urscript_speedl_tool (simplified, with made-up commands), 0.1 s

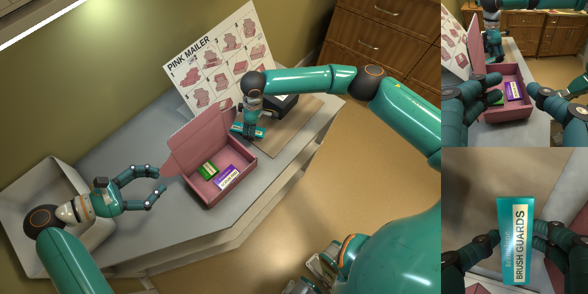R 38 748 461, 0 100 0, -31 0 -95, 33, tips 0 -24 144, 12 27 146, -12 26 146. L -217 550 202, 81 36 47, 51 -3 -86, 29, tips 0 23 145, 12 -23 146, -12 -22 147. Base. Camera 792, -9 88 46, 99 10 0

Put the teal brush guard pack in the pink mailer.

right: speedl(in_tool([0.100, -0.004, -0.143, -0.01, 0.03, 0.66]), a=5)
right: rq_move(218)
right: set_thumb([0.000, -0.023, 0.011])
right: set_index([0.000, 0.027, 0.005])
right: set_middle([0.000, 0.022, 0.010])
left: speedl(in_tool([0.000, 0.000, 0.000, 0.00, 0.00, 0.00]), a=5)
left: rq_move(197)
left: set_thumb([0.000, 0.000, 0.000])
left: set_index([0.000, 0.000, 0.000])
left: set_middle([0.000, 0.000, 0.000])
set_base([0.000, 0.000, 0.00])
